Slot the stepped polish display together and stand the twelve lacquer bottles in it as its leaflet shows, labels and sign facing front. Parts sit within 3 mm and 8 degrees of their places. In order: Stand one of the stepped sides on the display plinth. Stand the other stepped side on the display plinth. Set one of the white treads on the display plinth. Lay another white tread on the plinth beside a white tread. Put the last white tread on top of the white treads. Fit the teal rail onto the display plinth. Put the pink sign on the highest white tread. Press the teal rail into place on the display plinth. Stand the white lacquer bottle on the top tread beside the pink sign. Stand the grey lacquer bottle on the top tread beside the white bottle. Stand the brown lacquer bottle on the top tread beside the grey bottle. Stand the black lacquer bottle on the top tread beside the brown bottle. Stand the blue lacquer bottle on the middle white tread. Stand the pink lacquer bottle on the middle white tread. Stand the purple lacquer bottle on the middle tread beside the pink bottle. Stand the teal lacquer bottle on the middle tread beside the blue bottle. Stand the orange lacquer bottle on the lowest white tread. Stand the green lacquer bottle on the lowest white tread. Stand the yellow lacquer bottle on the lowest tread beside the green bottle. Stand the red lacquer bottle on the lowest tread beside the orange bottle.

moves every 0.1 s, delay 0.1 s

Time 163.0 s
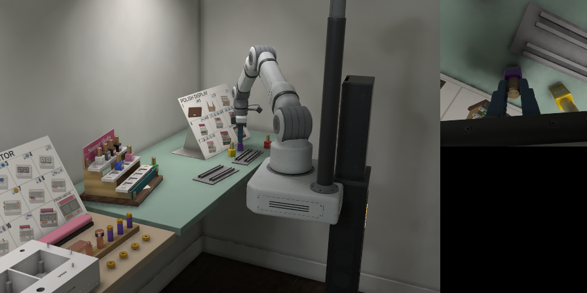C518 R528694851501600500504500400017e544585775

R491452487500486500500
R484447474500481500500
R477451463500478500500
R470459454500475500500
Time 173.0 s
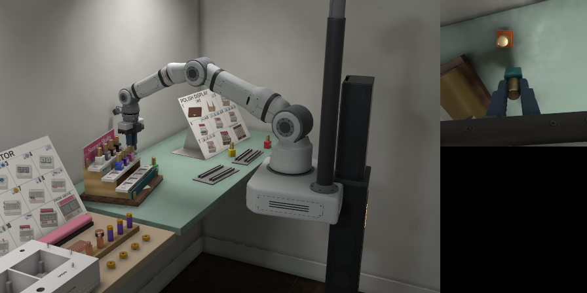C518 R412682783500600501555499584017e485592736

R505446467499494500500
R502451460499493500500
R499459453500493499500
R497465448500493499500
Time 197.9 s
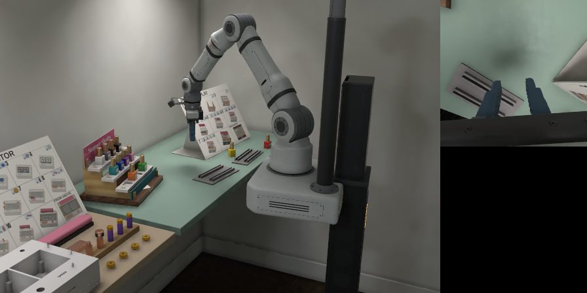C518 R477674792499600500487500599034e521553738

R548504547501489499500
R549505547500490500500
R549506547500490500500
R548508546500491500500
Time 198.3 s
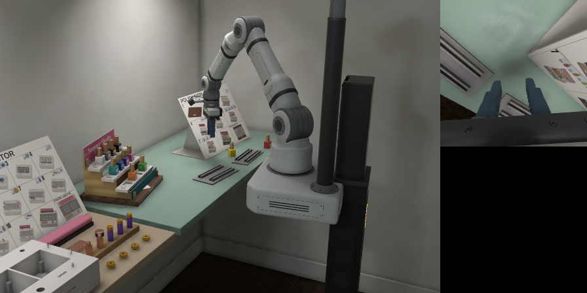C518 R497676811500600500472500596034e530556748

R544514542501492499500
R538520536501494499500
R524522523
R510519511500499500500
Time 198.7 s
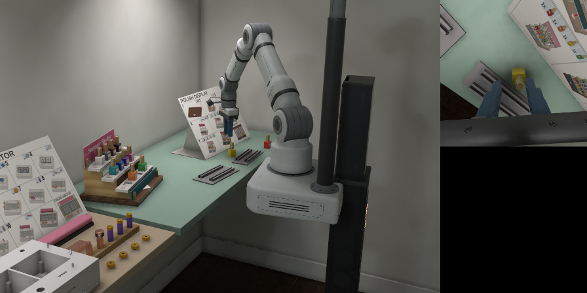C518 R515681828500600500461500592034e538563759

R502511502
R500505500
R500500500
hold
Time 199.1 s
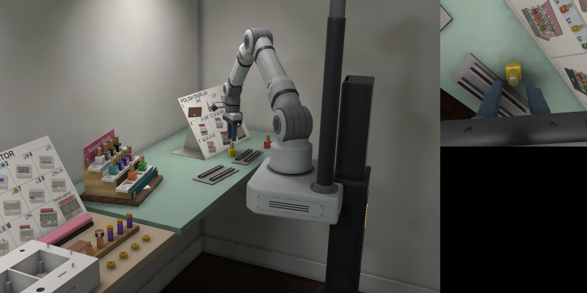C518 R518686831500600500460500592034e539567763

hold
hold
R500504500
R500509500
R500516500
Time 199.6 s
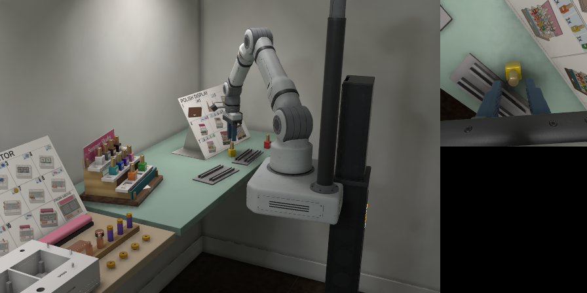C518 R518687831500600500460500592034e539567763

R500519500500501500500
R500518499
R500512500
R500506499
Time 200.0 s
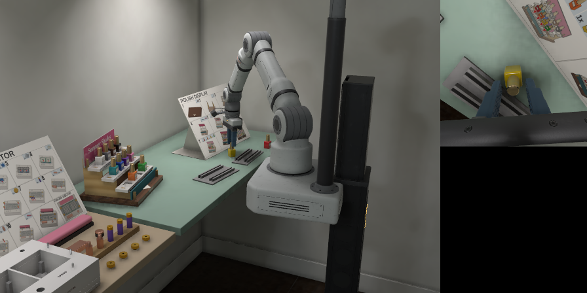C518 R518693831500600500461500592034e538571765

hold
hold
R500499500500500500479
hold
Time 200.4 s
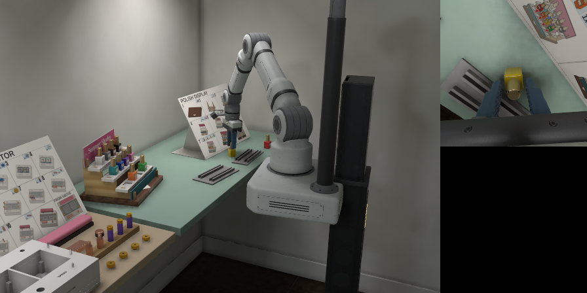C518 R518695830500600500461500592034e538572766

hold
hold
hold
hold
R500500500500500500494
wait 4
R500501500
hold
hold
R500493498
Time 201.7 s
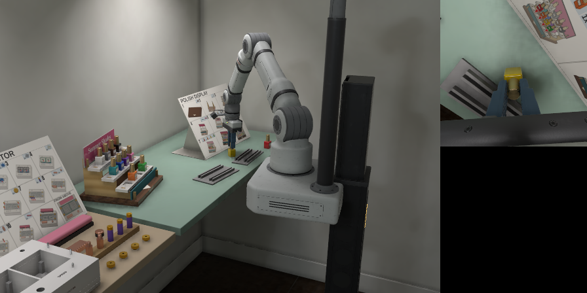C518 R518695830500600500461500592017e538572766

R499485494500501500500
R495475479501502500500
R491471462500504500500
R486471447500505500500
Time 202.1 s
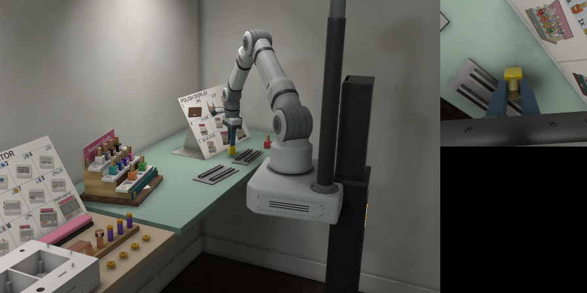C518 R517690827500600501463500593017e538567762

R484477440499506500500
R483481436499507500500
R481483436499507500500
R478483437500508500500
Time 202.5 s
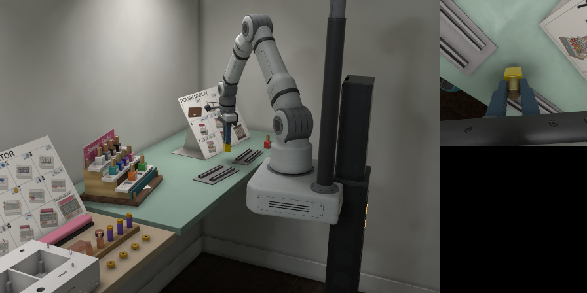C518 R511680805500600501470499595017e536552747

R475484438500508500500
R472483439499509500500
R469482441499509500500
R464482444499509500500
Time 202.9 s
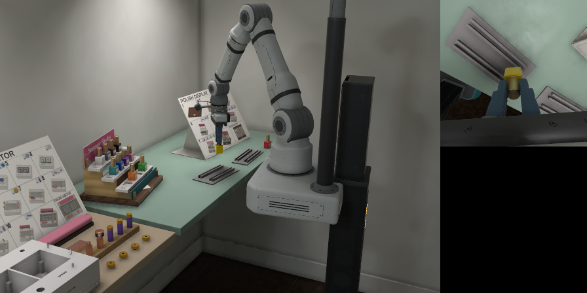C518 R501673780500600501481499598017e534542731

R460482447499509500500
R455482452499509501500
R451482456500509501500
R445483462500509500500
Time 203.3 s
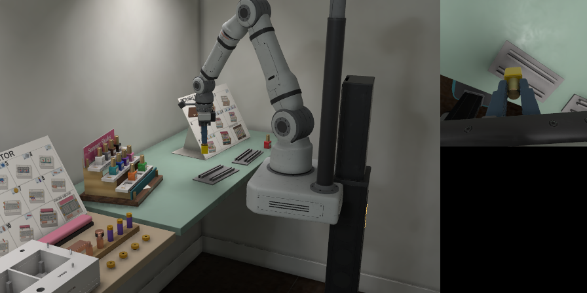C518 R485666758500600501494499600017e530537716

R441483466499509500500
R438484472499509500500
R436486477500509501500
R434491479500508501500
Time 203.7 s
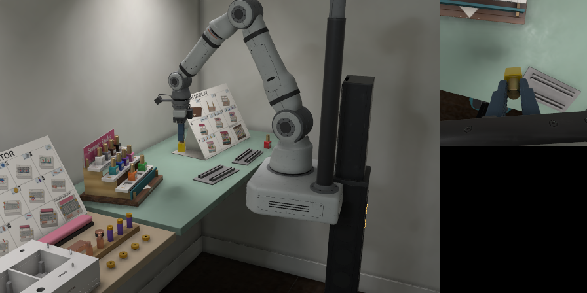C518 R463659744500600501506499600017e523538709

R434497480500508501500
R437510480500507500500
R443523482500506500500
R457538487500505501500
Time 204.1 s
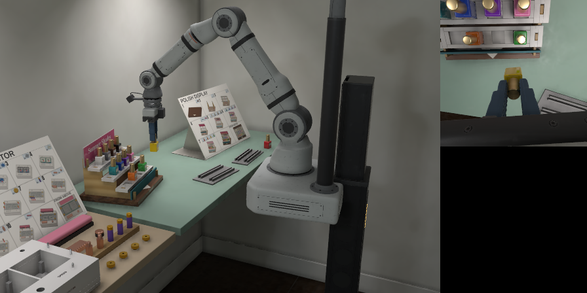C518 R437658736500600501518499598017e508546707

R472546492500504501500
R487540496500503501500
R495527499
R500513500
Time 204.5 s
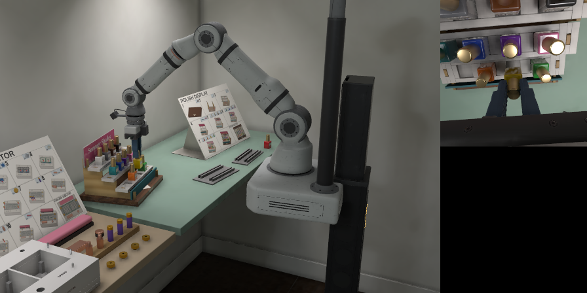C518 R424674732500600501523499597017e494559708

hold
hold
hold
hold
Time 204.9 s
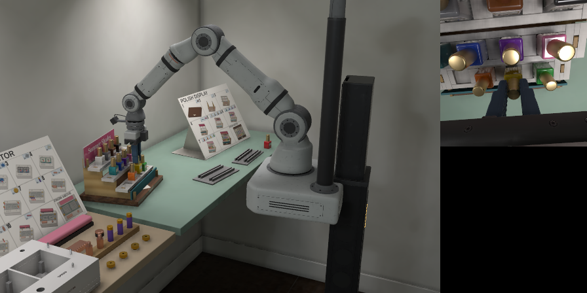C518 R424678732500600501524499597017e493560708

R500500501
R500501501
R501503500
R501505500
R500507500
R500508500
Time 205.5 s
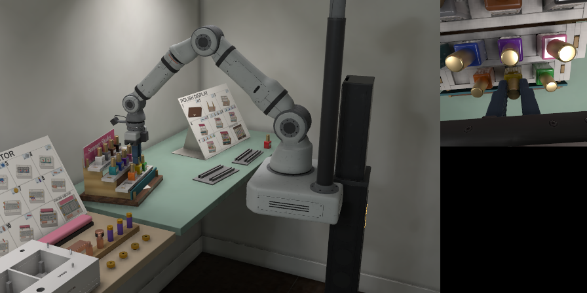C518 R424679732500600501524499597017e492561709

R500506500
hold
hold
R500500500500500500517
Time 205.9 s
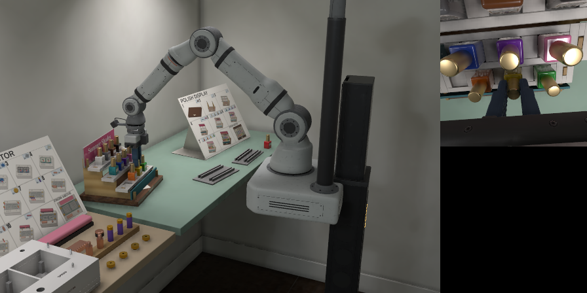C518 R424681732500600501524499597017e491562709

hold
hold
hold
hold
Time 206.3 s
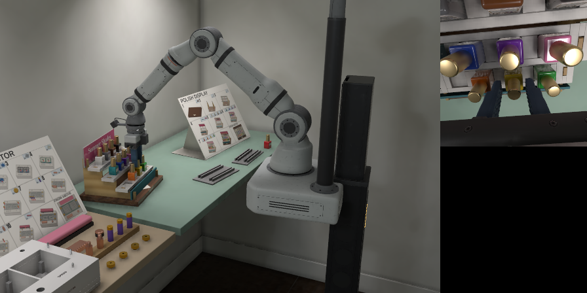C518 R424681732500600501524499597034e491562709

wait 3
R500492500
R501484501
R506476506500502500500
R515474513500504500500
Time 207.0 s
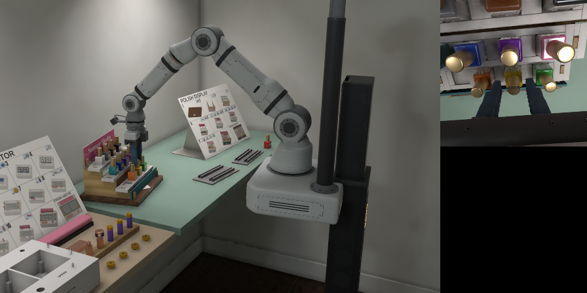C518 R424677732500600501524499597034e493560709

R527479526500508500500
R539487537500511500500
R546495544499514500500
R548500545500515500500
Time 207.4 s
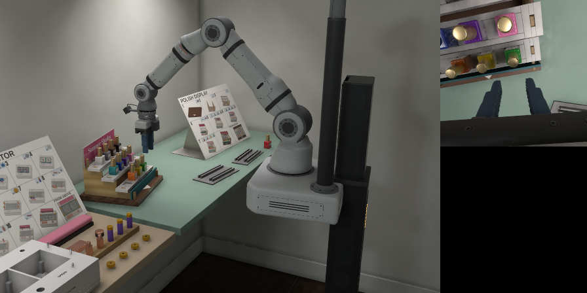C518 R436670744500600501535499594034e501553712

R548502546500517500500
R548503546500518499500
R548503546500519499500
R548503546500520500500
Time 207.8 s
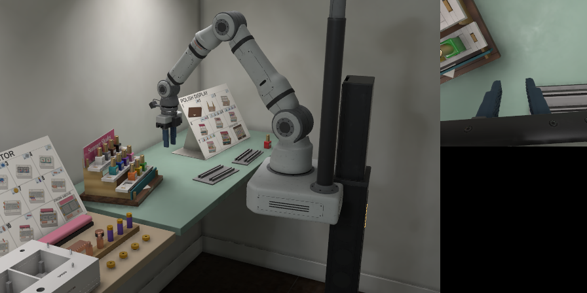C518 R456671762500600500557500582034e511549721

R548502545501521500500
R548502546501521500500
R548503546500521499500
R548504546500522499500
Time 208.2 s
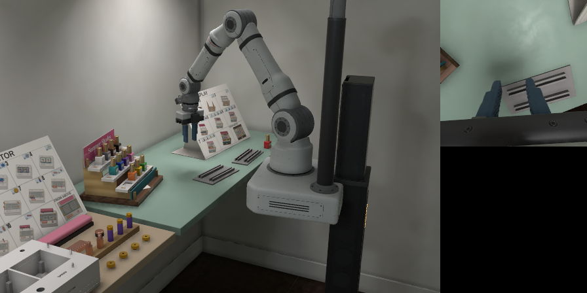C518 R475672781499600501578500563034e520548730

R548503546500523499500
R548503546501523500500
R548503546501523500500
R548503546500522500500
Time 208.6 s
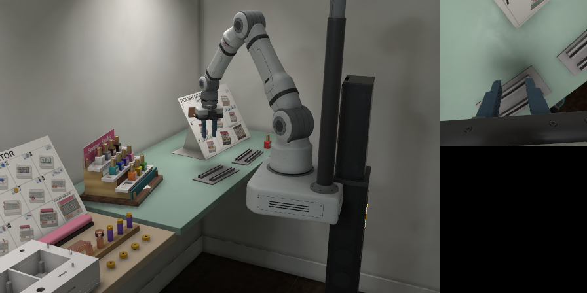C518 R495673799500600500594500535034e529550740

R547503546500522500500
R547503545500522499500
R548503545501521499500
R548503546501521499500
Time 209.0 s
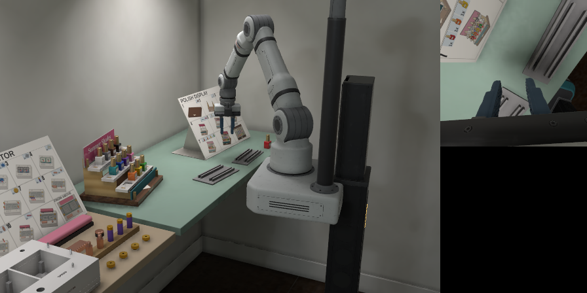C518 R514675817500600500600500505034e538554750

R548503546500520500500
R548503546500519500500
R548503546500518500500
R548503546501517500500
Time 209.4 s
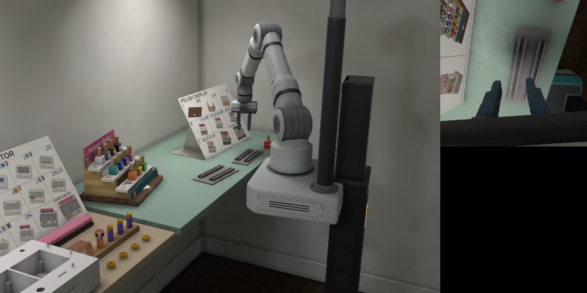C518 R534676836500600500597500477034e547562760

R547505546501516500500
R546507545501515499500
R543513541500513499500
R537519535500510500500
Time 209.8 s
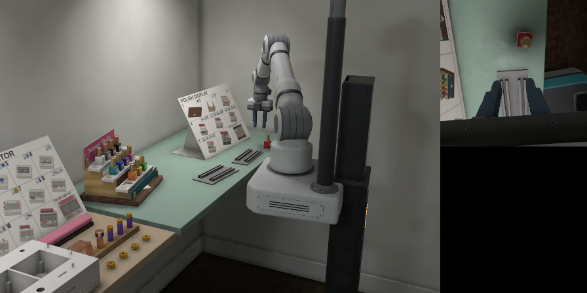C518 R553678854500600500590500456034e557574771

R523522522501506500500
R510519510
R501510502
hold
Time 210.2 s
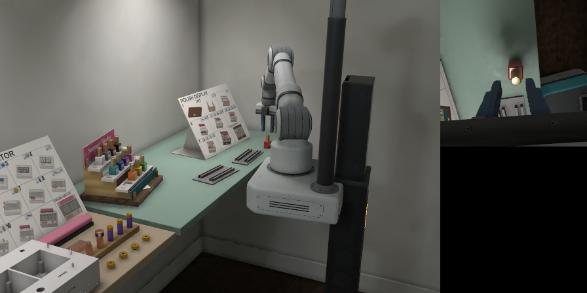C518 R561686862500600500586500450034e562586778

R500500500500500500500
hold
hold
R500500500500494500500
R500499500500486500500
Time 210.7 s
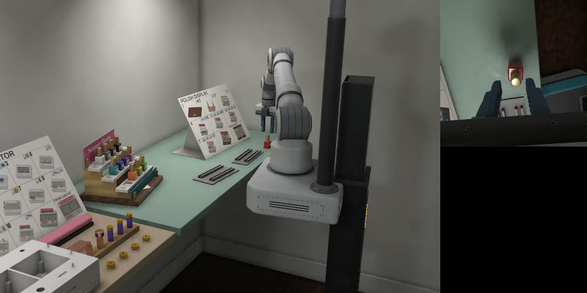C518 R561687862500600500586500450034e562587778

R500499500500473500500
R500500500500462500500
R500500499500456500500
R501500499500454500500
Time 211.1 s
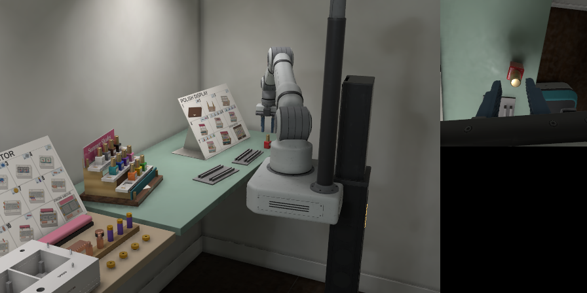C518 R561686862500600500598500481034e562587778

R501499499500453500500
R501500499500453500500
R501500499500454500500
R501500499500457500500
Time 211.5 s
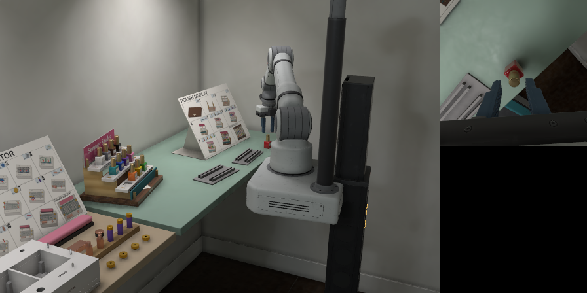C518 R562686861500600500590499544034e562586778

R500500499500466500500
R500500499500477500500
R500500499500489500500
R500499500500496500500
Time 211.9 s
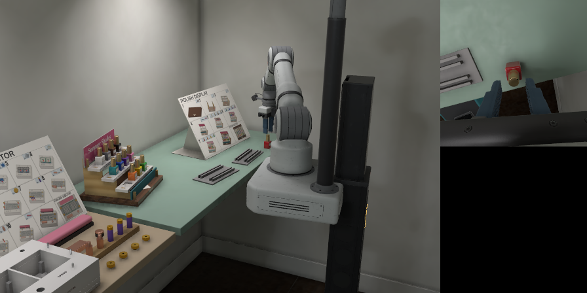C518 R562687861500600500559499581034e563586777

hold
R500500500
hold
R500502500
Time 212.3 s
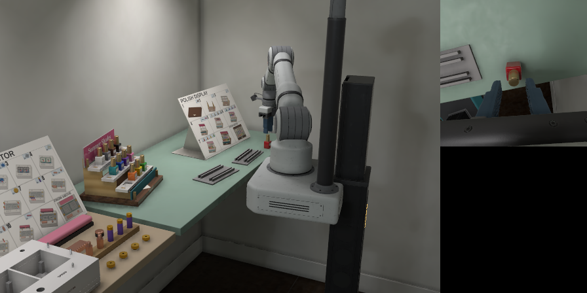C518 R562686861500600501556499583034e563586777

R500506500
R500512500500501500500
R500518500
R500519501
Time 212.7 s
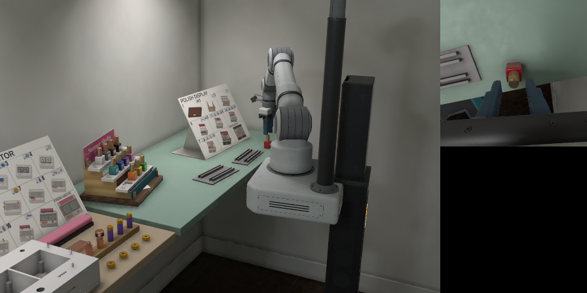C518 R562689861500600500556499583034e563587778

R500516500
R500509500
hold
hold
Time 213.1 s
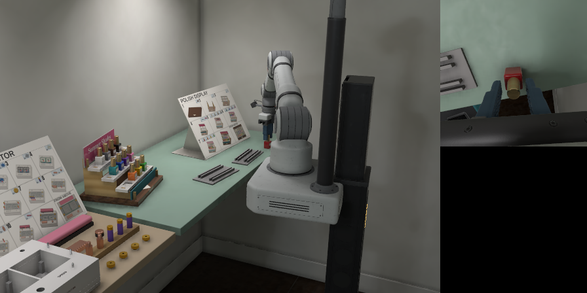C518 R562695861500600500557499582034e563591779

R500500500500500500479
hold
hold
hold
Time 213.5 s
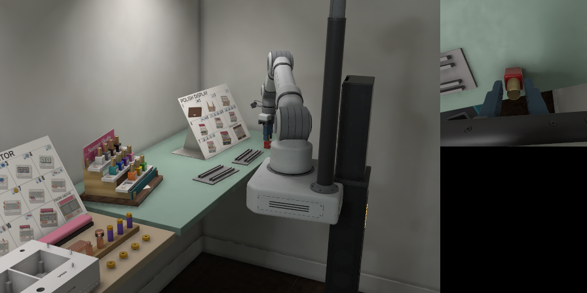C518 R562695861500600500557499582026e563591780

hold
hold
R500499500500500500494
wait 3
R500492499
R497484495
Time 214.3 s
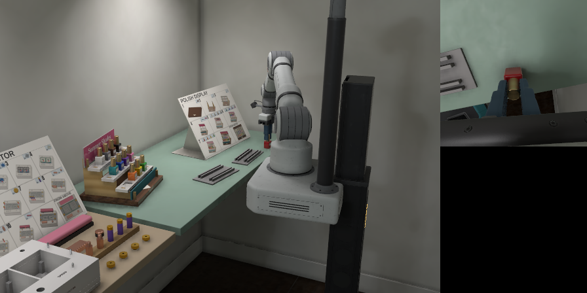C518 R562695861500600500557499582017e563591780

R488475482500499500500
R478471467
R470473455500498500500
R466478448500498500500
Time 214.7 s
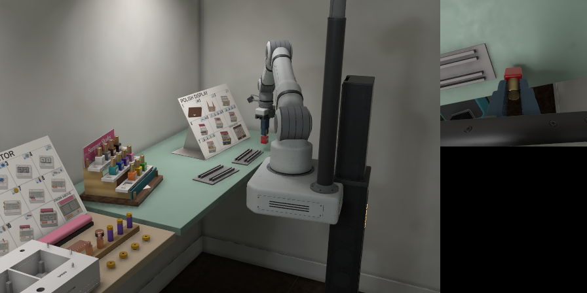C518 R556685852500600501556499583017e560580774

R464483444499497500500
R463484444499497500500
R463485444499497500500
R463486444499497500500
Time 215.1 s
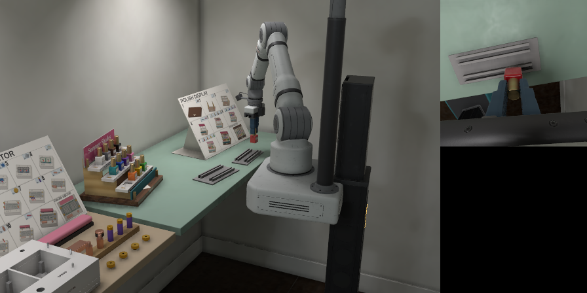C518 R541678831501600501553499585017e553561761

R462486445499497500500
R461485446499497500500
R460485446500497501500
R460485446500496501500
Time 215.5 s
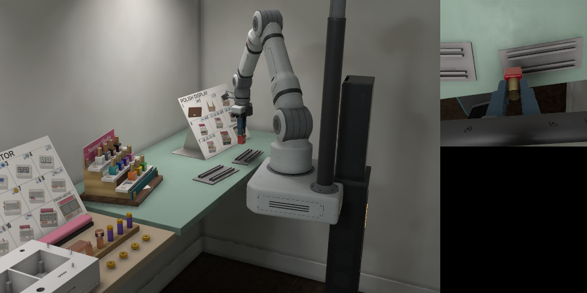C518 R526673809501600501549499587017e546549747

R459485447499496500500
R458485448499496500500
R456486449499496500500
R456486450499496501500
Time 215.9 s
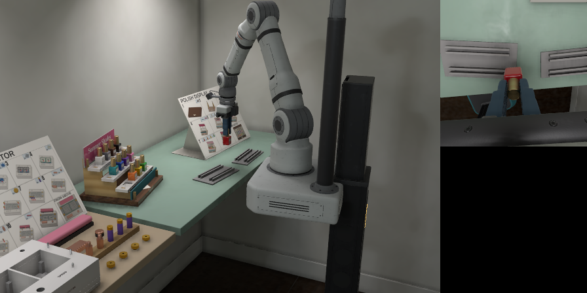C518 R509667787500600501544499590017e540541732

R455485451499496500500
R454485451500497500500
R453485452500496500500
R452485453499496501500
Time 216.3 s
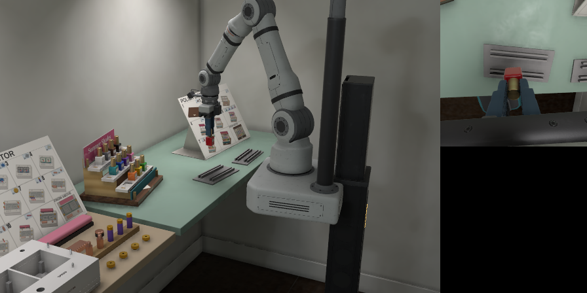C518 R491661767501600501540499592017e535537720

R451486455499496501500
R449485456499497501500
R448485456500497500500
R447485457499496500500
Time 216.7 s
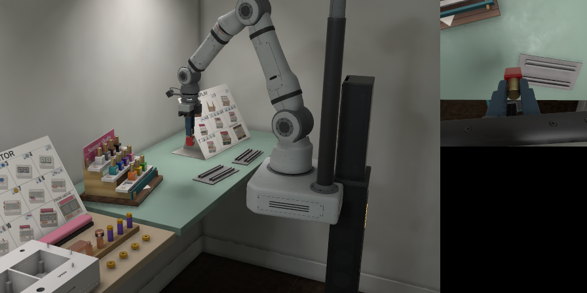C518 R471655749500600501535499594017e530535710

R446487458499496500500
R445488459499497501500
R445492459500497501500
R444497458500497501500
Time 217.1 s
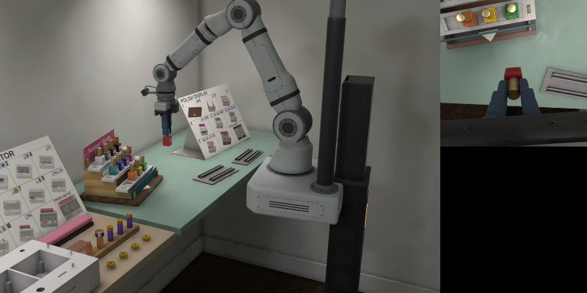C518 R450650732500600500530500595017e522537704

R445505459500497500500
R447514460499497500500
R452527464499497500500
R459540469
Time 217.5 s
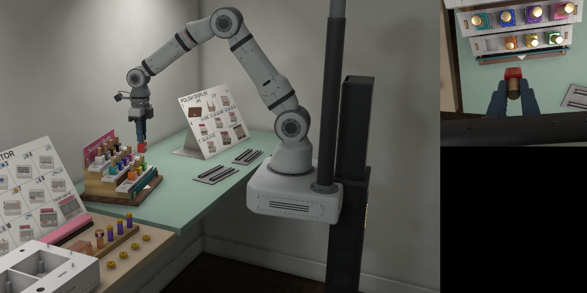C518 R429653716500600500526500596017e508544699

R471550479500498501500
R482552488
R492542495
R497528499
